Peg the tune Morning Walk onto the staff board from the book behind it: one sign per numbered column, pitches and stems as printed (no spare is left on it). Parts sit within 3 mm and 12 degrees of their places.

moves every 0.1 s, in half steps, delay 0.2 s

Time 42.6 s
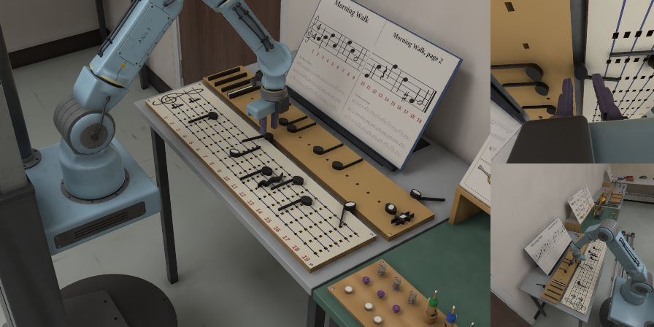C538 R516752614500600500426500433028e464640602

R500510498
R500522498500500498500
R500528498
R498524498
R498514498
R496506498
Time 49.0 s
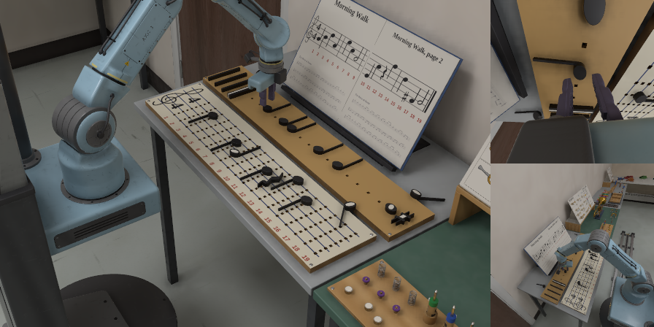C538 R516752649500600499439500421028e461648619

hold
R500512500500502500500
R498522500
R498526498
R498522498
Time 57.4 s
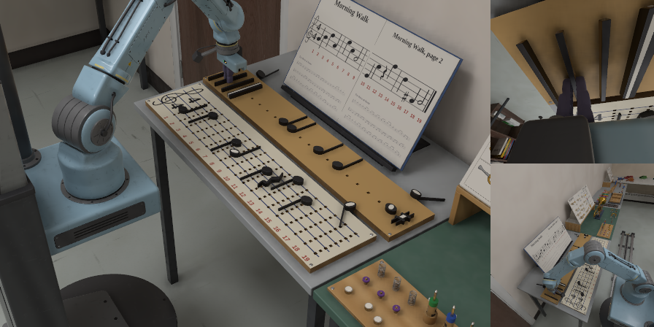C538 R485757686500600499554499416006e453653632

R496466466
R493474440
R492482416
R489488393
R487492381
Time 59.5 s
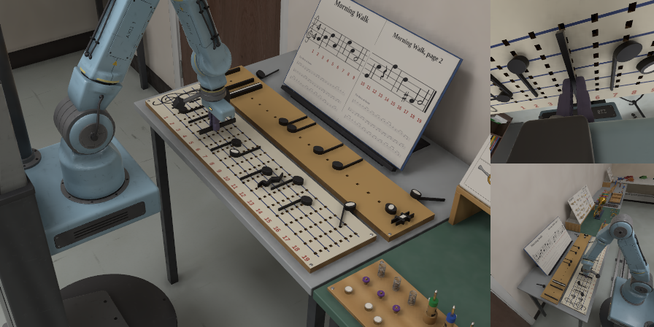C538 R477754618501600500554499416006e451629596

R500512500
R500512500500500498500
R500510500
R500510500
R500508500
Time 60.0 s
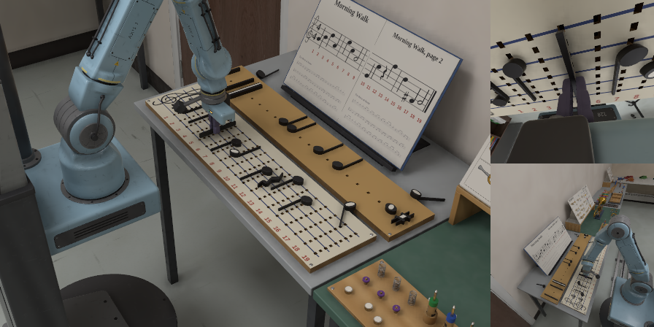C538 R477757618501600500554499416006e452631598

R500504500
hold
hold
R500502500500500500510
R500502500500500500506
hold
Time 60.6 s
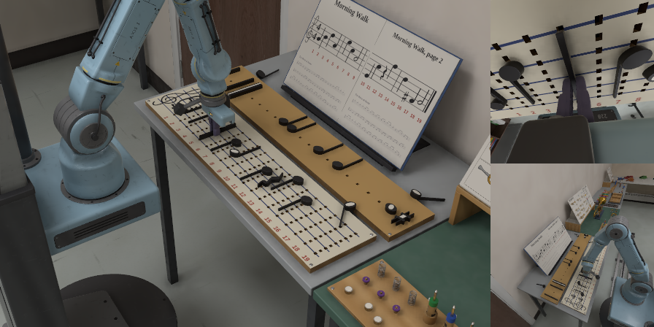C538 R477758618501600500554499416006e453632599

hold
R500488500
R500468502
R502456510
R507460524
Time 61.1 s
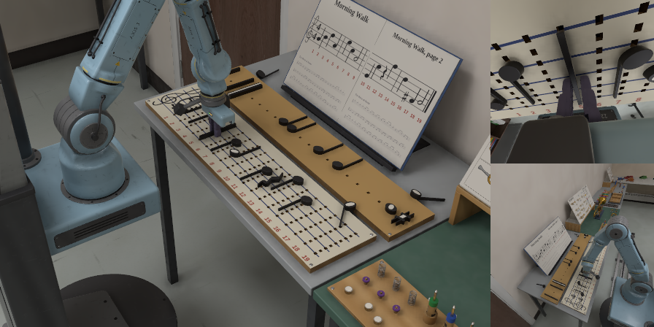C538 R477756618501600500554499416012e451630597

R516470547500500500512
R523478573
R530486595e516520537
R537492612e526532547
R541498620e527540559
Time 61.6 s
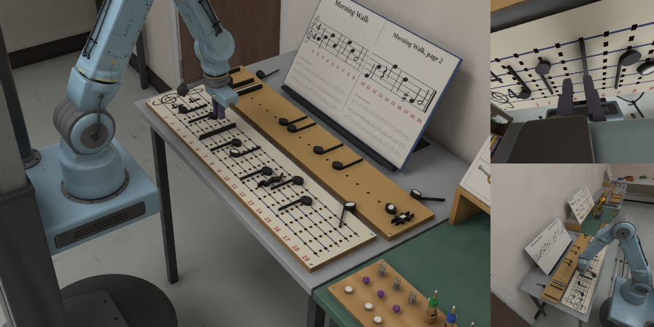C538 R481747631501600500554499416024e448630600

R541500624e525546565
R537506614
R532514600
R523522575
R516524549
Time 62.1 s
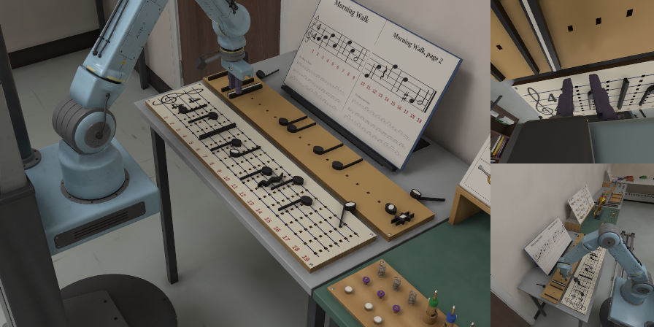C538 R491747662501600499554499416024e455642617

R511520527
hold
hold
hold
hold
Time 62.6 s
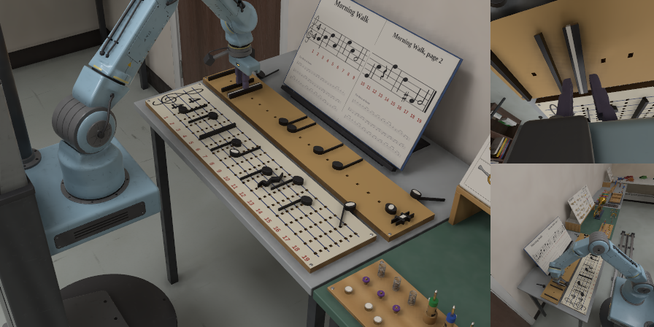C538 R494752672501600500554499416024e458647622

R500512500
R500524500
R500530500
R502524498
R502514498
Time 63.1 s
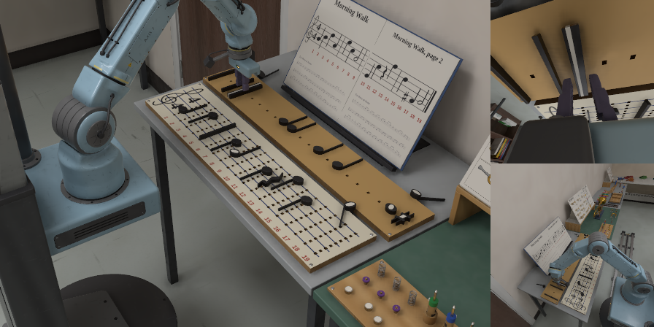C538 R494756672501600500554499416024e459649624

R502506496500502500488
hold
hold
hold
R500496500
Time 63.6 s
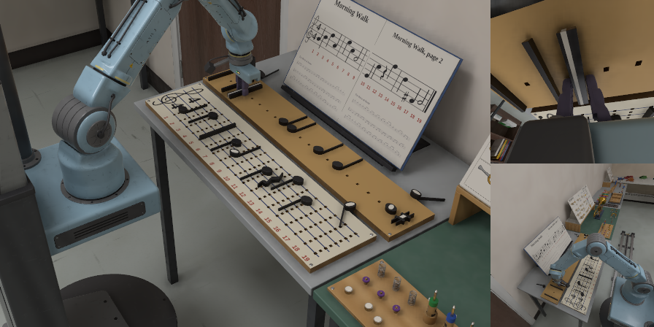C538 R495758671501600500554499416017e460650624

R500480500500500500492
R500460498
R505454486
R511462468
R519474441
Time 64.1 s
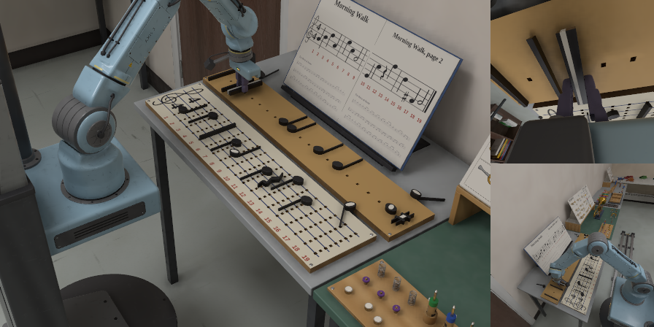C538 R495751670501600500554499416017e458646621

R526482417
R533488397
R535492383500500502500
R535494377
R537498378
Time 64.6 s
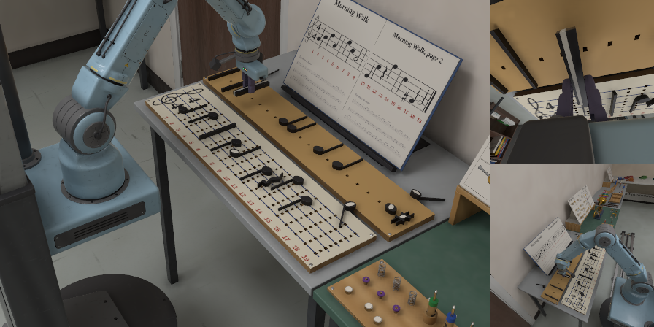C538 R502746650501600500554499416017e460639606

R537498378
R539498378
R537500380
R537500380
R537498380
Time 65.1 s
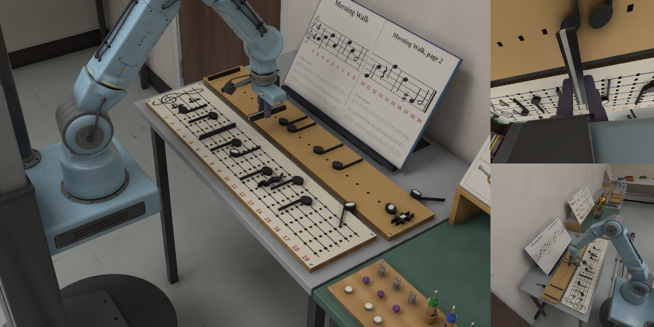C538 R513746614501600500554500416017e464635588

R537500380
R539500378
R539500380
R537500380
R537500378
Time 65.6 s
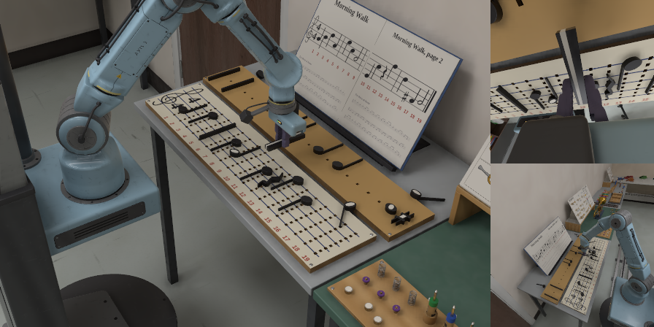C538 R522746584501600500554499416017e468636570

R537500380
R537500380
R537500380
R537502380
R537512380
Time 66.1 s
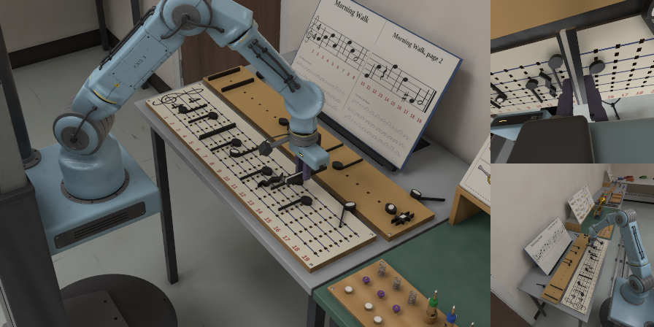C538 R533745547500600499554499416017e472641553

R537520382
R533524391
R528522413
R519522439
R512522460
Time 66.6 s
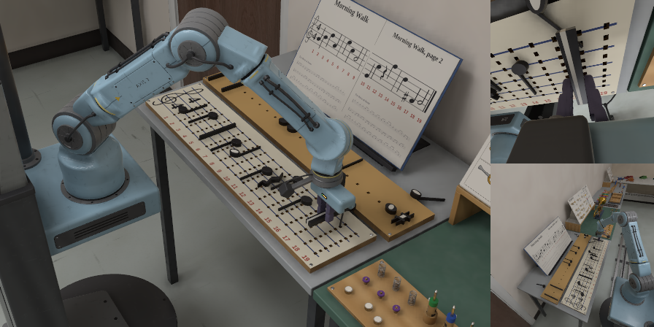C538 R542750520500600499554499416017e478653537

R505514482
hold
hold
hold
R500502500
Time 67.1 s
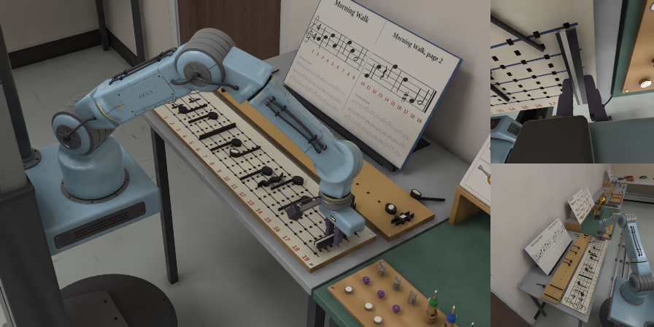C538 R544753513500600499554499416017e480657534

R500504500
R498506500
R498508500
R500512500
R500512500
R500512500
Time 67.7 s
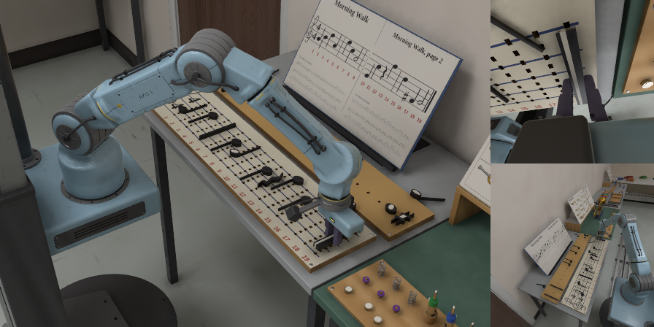C538 R544755513500600499554499416017e480658534

R500512500
R500510500
hold
hold
R500500500500500500510
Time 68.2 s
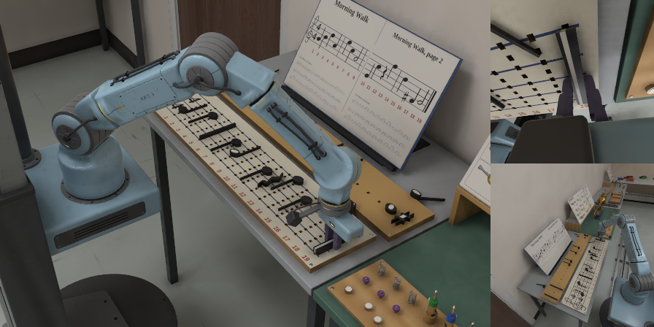C538 R544758513500600499554499416017e481659533

R500500500500500500505
hold
hold
R500490500
R500468502
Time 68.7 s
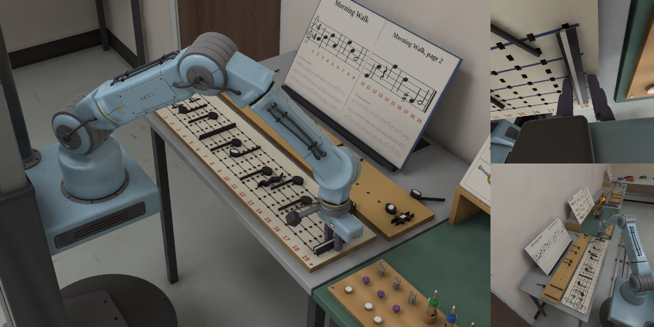C538 R544757513500600499554499416022e481659533

R508456506500498498500
R522460511500496498500
R543470520502492496509
R569480533504488494500
R590488542506484492500
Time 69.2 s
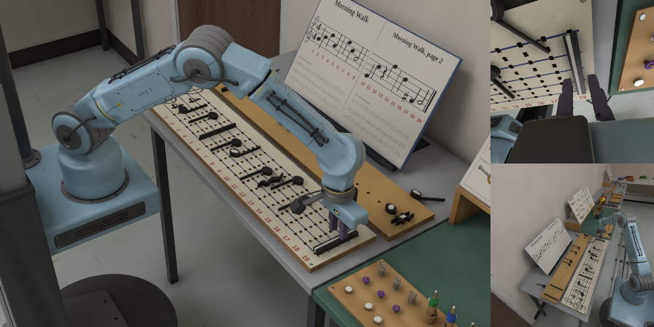C538 R549748515502600500556498417022e480656535

R606494551508480490500
R604500551508482490500
R594508546508484492500
R573518533506488492500
R549524522504492494500
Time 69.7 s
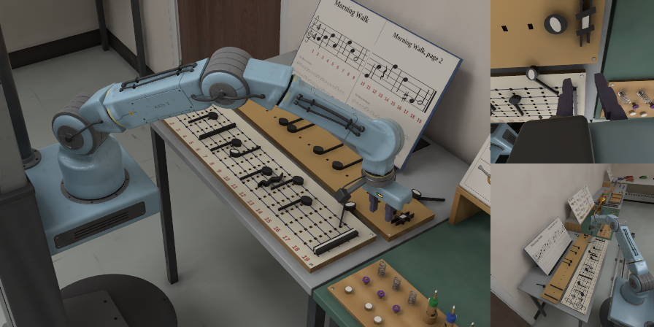C538 R576748529509599508570499428031e493674539

R528520511
hold
R502502500
hold
R500500500500498500500
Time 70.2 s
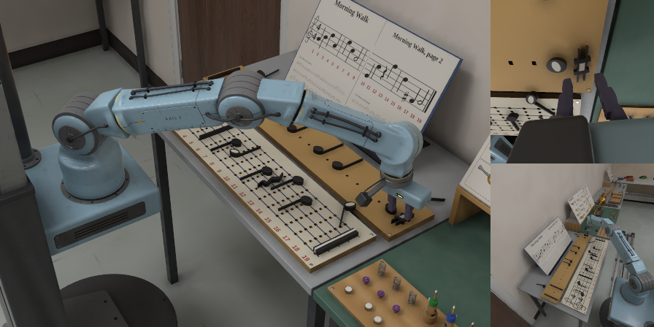C538 R581751531511599510571499430031e497684541

hold
R500500500
R500508500
R498520500
R498526498
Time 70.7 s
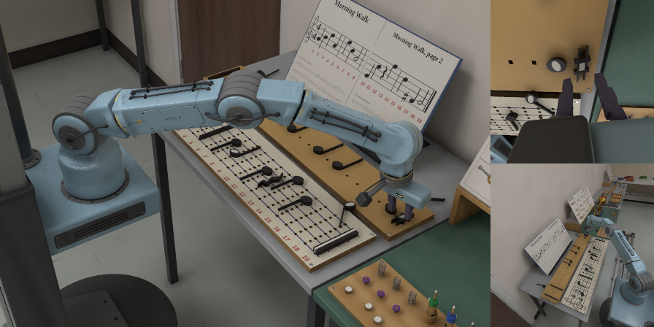C538 R581751531511599510572499431031e498684541

R500526498
R502520498
R504510498
R504502498500500498488
hold
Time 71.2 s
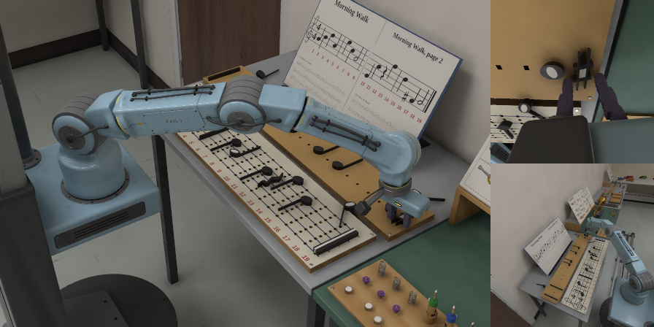C538 R582757530511599510572499430031e498687540

hold
hold
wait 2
R500500500500500500490
hold
hold
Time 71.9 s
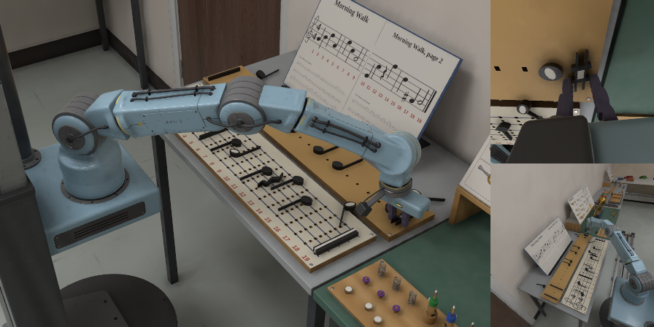C538 R582757530512599510572498430024e498687540

hold
R498490500
R498468500
R492456500
R478460501
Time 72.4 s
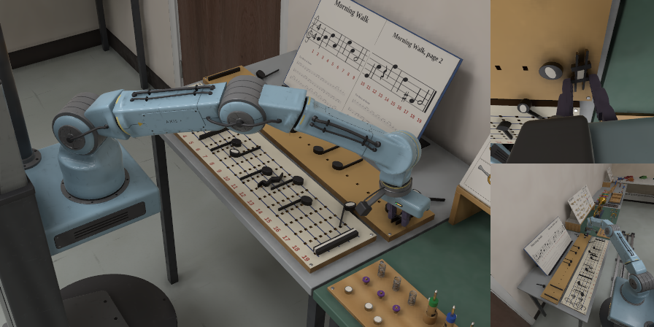C538 R582753530512599510572498430023e498685540

R458470500
R440478499e457422478
R424486497e449418476
R412492498
R402494500
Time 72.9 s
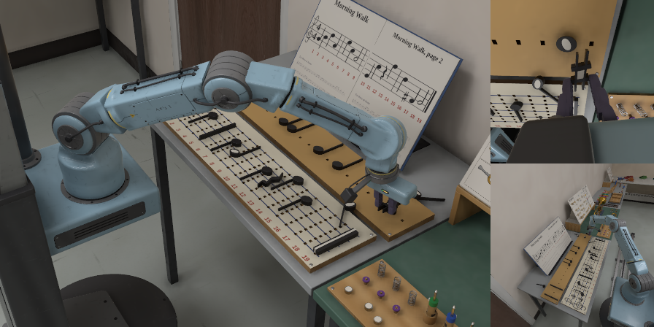C538 R569747530512599510572498430023e488667537

R394496499
R388498499
R384506499
R386518499
R396522499
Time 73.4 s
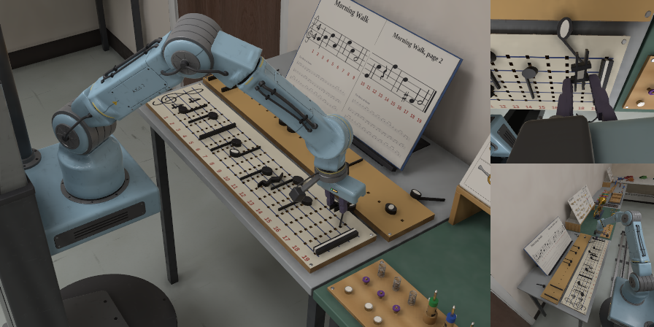C538 R537747530512599509572498431023e470646534

R414520500
R436522499
R462524498500500502500
R482518499
hold
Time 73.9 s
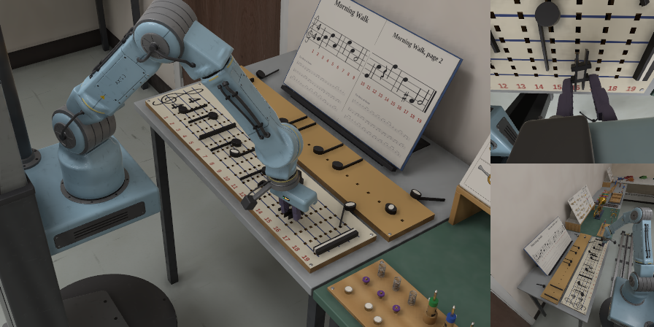C538 R519753529511599510572498430023e462640532

hold
R500500500
hold
R500502500500498500500
R500504498
R500508498
R500510500
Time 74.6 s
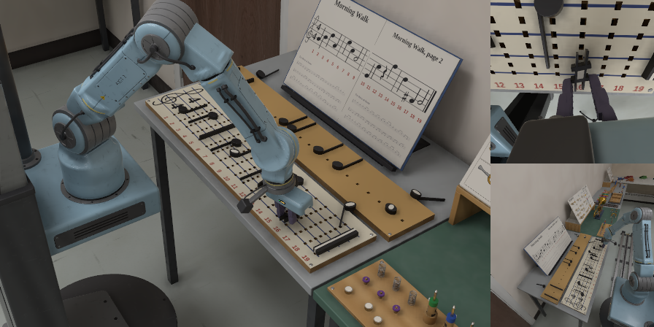C538 R519754529511599510572498431023e462641531

R500510500
R500510500
R500512500
R502510500
R500506500
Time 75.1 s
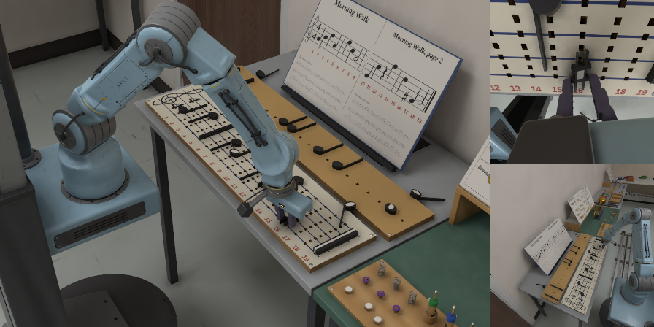C538 R519757529511599510572499431023e464642531

hold
R500502500
hold
R500502500500500502510
R500502500500500502505
hold
